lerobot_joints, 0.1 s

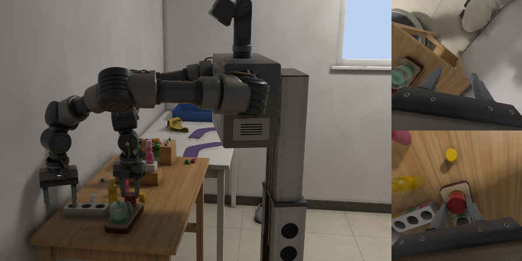R joints 85 4 -112 96 -68 -8 108, 450 -42 74, 0 0 -100, -96 27 0, 43. L joints 98 14 -127 65 -60 21 69, 640 220 152, 0 0 -100, 97 25 0, 68. Torso joints 827. Camera 309 1539 733, -6 -96 -26, -100 7 0
{"right_j1.pos": 85.1, "right_j2.pos": 4.1, "right_j3.pos": -111.9, "right_j4.pos": 96.4, "right_j5.pos": -68.2, "right_j6.pos": -7.6, "right_j7.pos": 107.6, "right_grip.pos": 39, "left_j1.pos": 98.4, "left_j2.pos": 13.9, "left_j3.pos": -127.2, "left_j4.pos": 65.3, "left_j5.pos": -60.4, "left_j6.pos": 21.4, "left_j7.pos": 69.0, "left_grip.pos": 61, "t1.pos": 826.6}

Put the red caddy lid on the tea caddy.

{"right_j1.pos": 83.8, "right_j2.pos": 3.7, "right_j3.pos": -112.7, "right_j4.pos": 94.4, "right_j5.pos": -67.6, "right_j6.pos": -7.6, "right_j7.pos": 106.1, "right_grip.pos": 29, "left_j1.pos": 98.1, "left_j2.pos": 13.5, "left_j3.pos": -127.5, "left_j4.pos": 64.3, "left_j5.pos": -60.3, "left_j6.pos": 22.0, "left_j7.pos": 68.5, "left_grip.pos": 61, "t1.pos": 826.0}
